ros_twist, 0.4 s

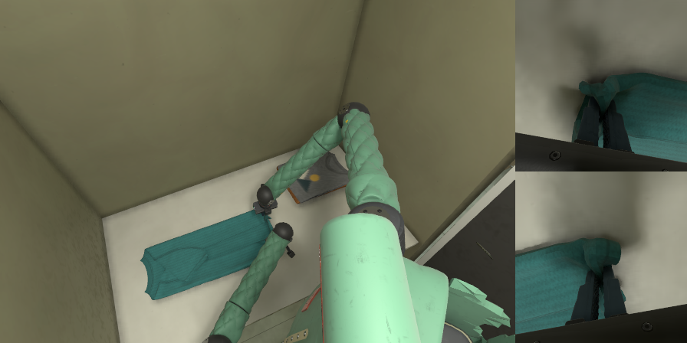R 535 -516 34, 11 -10 -99, -66 -75 0, 8. L 405 -389 31, 18 -11 -98, 65 76 3, 7. Base. Camera 154 183 1404, 31 -53 -79, -88 -48 -2

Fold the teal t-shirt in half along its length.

right_twist: {linear: {x: 0.046, y: 0.054, z: 0.100}, angular: {x: -0.06, y: 0.05, z: 0.00}}
right_gripper: {position: 0.004}
left_twist: {linear: {x: 0.040, y: 0.051, z: 0.102}, angular: {x: -0.13, y: 0.12, z: -0.01}}
left_gripper: {position: 0.006}
cmd_vel: {linear: {x: 0.000, y: 0.000}, angular: {z: 0.000}}
